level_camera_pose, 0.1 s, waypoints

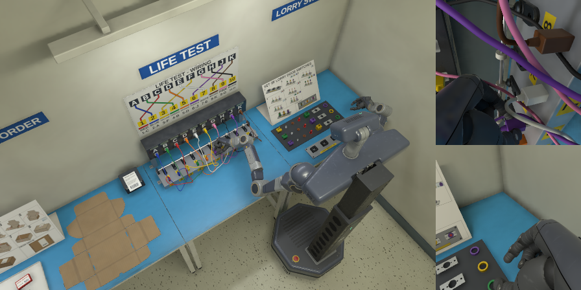R 775 1678 1349, -61 77 21, 32 0 95, 12, tips 15 28 124, 15 66 125, 6 44 74, -10 40 67, -21 39 60. L -91 1780 1101, -65 65 -40, 51 -2 -86, 4, tips 16 -33 124, 16 -60 126, 6 -45 62, -10 -43 56, -22 -42 51. Base. Camera 1855, -4 84 54, 100 5 0
R694919587439577521532500595012t500500500i500500500m500500500r500500500l500500500 L477945525435565460551498414004t500500500i500500500m500500500r500500500l500500500 B500500500

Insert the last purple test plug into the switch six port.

Rt501499500i499500500m500499500l501500499 L478947525435565461552501415000t501483495i503517494 B500501500
